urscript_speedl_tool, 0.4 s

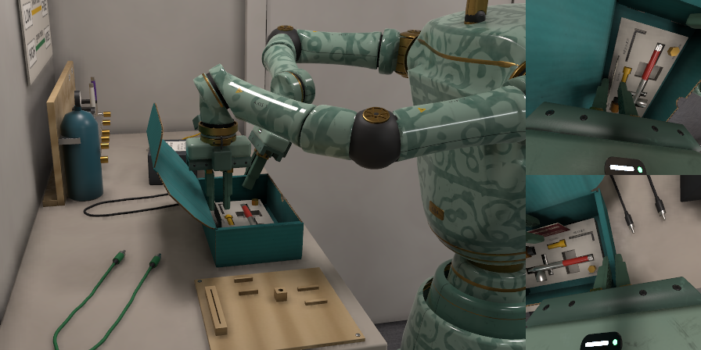R -22 426 1122, -42 90 -11, -23 1 97, 9. L -73 417 986, 0 100 0, 97 0 24, 18. Base. Camera 483, 1 34 94, 100 -2 0

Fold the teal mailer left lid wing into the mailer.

speedl(in_tool([0.000, 0.000, 0.000, 0.00, 0.00, 0.00]), a=5) # right
rq_move(255) # right
speedl(in_tool([-0.111, 0.004, -0.148, 0.37, 0.28, -0.34]), a=5) # left
rq_move(141) # left
set_base([0.000, 0.000, 0.000])
